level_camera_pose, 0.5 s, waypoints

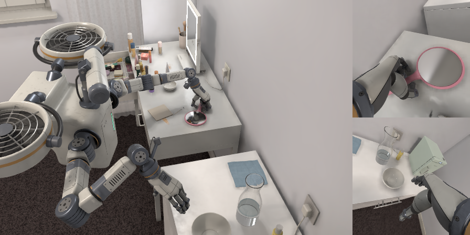R -28 1001 725, -1 100 0, 92 1 -40, 96, tips 15 -12 123, 21 106 124, 4 106 125, -13 107 122, -28 104 102. L 122 1257 1515, -17 98 -12, -94 -12 31, 20, tips 16 -23 107, 17 -71 108, 7 -43 73, -9 -38 69, -21 -38 61. Camera 1258, -1 65 76, 100 1 0
R493750431499600500592501460096t500500500i500500500m500500500r500500500l500500500 L531814629483598488406488531020t500500500i500500500m500500500r500500500l500500500

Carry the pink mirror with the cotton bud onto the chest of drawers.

R493750431499600500592501462096 L530809629483598488406488531020i500499500r500500499l500499499
